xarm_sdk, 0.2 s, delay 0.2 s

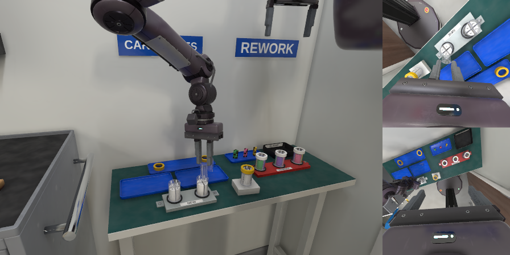R 443 30 496, 0 0 -100, 0 -100 0, 110. L 365 276 115, -17 -4 -98, 53 84 -13, 25. Base. Camera -216 367 439, 94 -8 -34, -8 -100 2
right.set_servo_cartesian([443.2, 29.9, 496.0, 179.9, 0.1, 0.0])
right.set_gripper_position(850)
left.set_servo_cartesian([365.2, 275.7, 114.8, -172.7, -7.2, 146.9])
left.set_gripper_position(191)
base.move(0.0, 0.0, 0.0)

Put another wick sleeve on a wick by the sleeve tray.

left.set_servo_cartesian([362.5, 273.5, 114.0, -172.8, -7.2, 146.9])
left.set_gripper_position(176)
